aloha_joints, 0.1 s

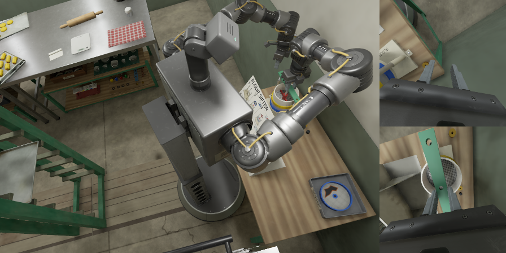R joints 106 -1 -112 89 -68 16 106, 522 -6 241, 0 0 -100, 97 -26 0, 25. L joints 93 14 -121 62 -63 16 81, 651 217 133, 0 0 -100, 86 50 0, 40. Torso joints 880. Base. Camera -109 -432 1154, 10 48 -87, 87 -46 -15
[1.624, 0.246, -2.119, 1.075, -1.105, 0.285, 1.413, 0.36, 1.856, -0.025, -1.950, 1.560, -1.189, 0.277, 1.846, 0.23, 0.880, 0.000, 0.000, 0.000]

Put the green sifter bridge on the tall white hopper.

[1.624, 0.247, -2.119, 1.076, -1.105, 0.285, 1.413, 0.36, 1.848, -0.029, -1.953, 1.553, -1.186, 0.272, 1.844, 0.00, 0.880, 0.000, 0.000, 0.000]
